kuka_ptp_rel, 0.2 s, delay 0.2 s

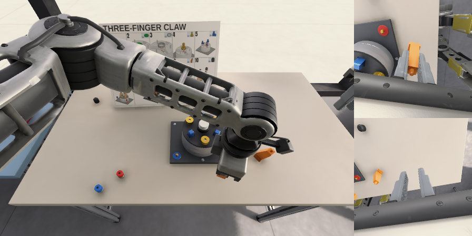R joints 94 80 -91 99 -89 93 18, 399 -437 192, -1 0 -100, 1 -100 0, 22. L joints 88 -10 -104 97 86 -77 -3, 274 -121 90, 0 0 -100, -93 36 0, 17. Torso joints 479. Base. Head 0 52. Camera 115 0 495, 62 0 -78, 0 -100 0

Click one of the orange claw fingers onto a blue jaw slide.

R: PTP_REL {A1 -0.01, A2 0.03, A3 0.00, A4 -0.02, A5 0.01, A6 -0.03, A7 -0.05}
L: PTP_REL {A1 1.96, A2 1.03, A3 2.94, A4 -2.00, A5 2.47, A6 -2.51, A7 -5.35}
L: GRIP(0.0)
